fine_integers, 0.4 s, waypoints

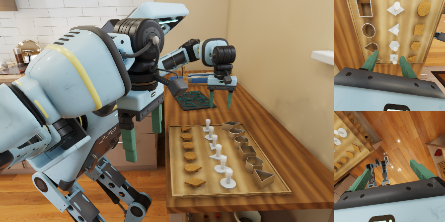R 378 -261 296, 0 0 -100, 0 -100 0, 110. L 453 272 180, 0 0 -100, -99 -15 0, 59. Base. Camera 583 -637 549, -35 85 -40, 93 37 -2
37811,-26076,29564,-31407,23,1,11000,45288,27241,18014,-23866,20419,14,5942,0,0,0

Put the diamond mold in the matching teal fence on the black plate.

37819,-26083,29539,-31406,23,5,11000,46185,29989,16447,-27803,14655,-4,5942,-13,25,1
